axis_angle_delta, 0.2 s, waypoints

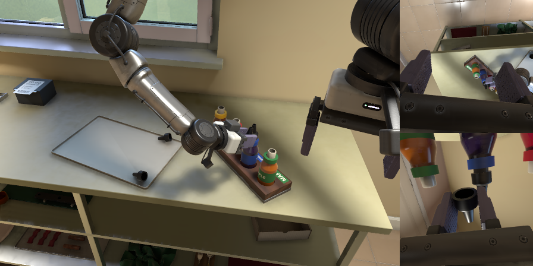R 153 28 180, -76 55 -35, -58 -82 -3, 31. L 483 234 457, 0 0 -100, 0 -100 0, 94. Base. Camera 849 169 718, -74 -31 -60, -40 92 2

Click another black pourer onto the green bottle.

right position: 0.3 7.0 0.9; rotation: 0.45 0.89 0.01 11.9; gripper: 1.9
left position: 0.0 0.0 0.0
base: 0.0 0.0 0.0
